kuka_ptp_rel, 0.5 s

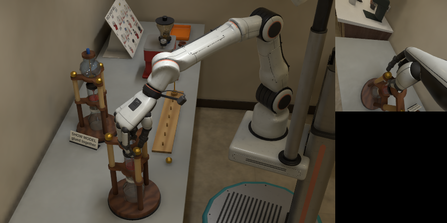R joints -55 12 91 -10 47 -15, 415 551 327, 1 0 -100, 54 84 0, 12, tips 8 43 176, 35 89 178, 9 63 99, -14 59 88, -31 58 79. Torso joints 471. Base. Camera -102 1466 1244, 32 -74 -59, -92 -40 -1

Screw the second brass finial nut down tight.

GRIP(0.0)
SET_thumb({thumb_x 10.9, thumb_y 11.0, thumb_z -0.5})
SET_index({index_x -4.3, index_y -13.3, index_z -3.1})
